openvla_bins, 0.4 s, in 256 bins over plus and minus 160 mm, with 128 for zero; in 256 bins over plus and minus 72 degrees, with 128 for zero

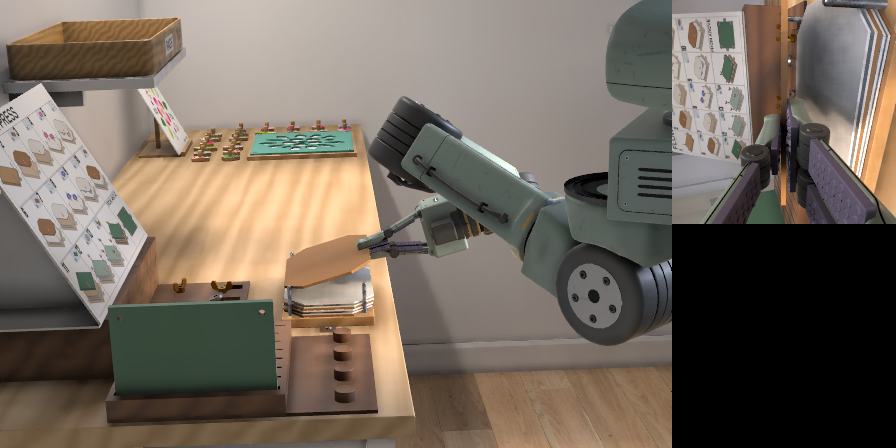R 51 37 1744, -95 29 7, 30 92 25, 3. Base. Camera 587, -3 -96 -27

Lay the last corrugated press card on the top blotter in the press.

128 145 133 128 125 137 0 128 128 128
